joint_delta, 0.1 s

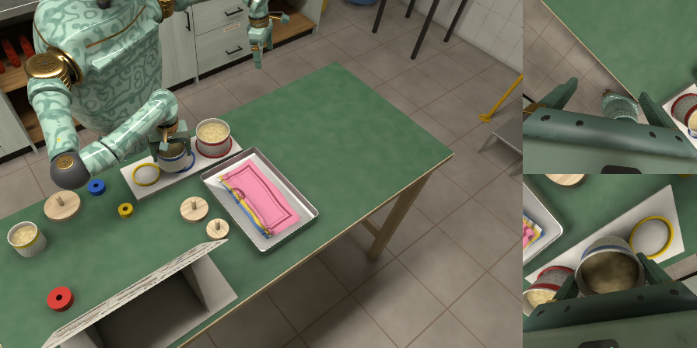R joints 88 42 -81 126 -137 119 -94, 395 -149 921, -1 -1 -100, -69 -72 1, 92. L joints 83 67 -55 121 132 -132 -73, 450 330 1016, 18 3 -98, 17 -99 0, 110. Torso joints 273. Base. Camera 997 -743 1905, -26 54 -80, 87 49 5

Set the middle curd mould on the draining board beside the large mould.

R495467495494487500532494 L499500501500500501500500 B500500500
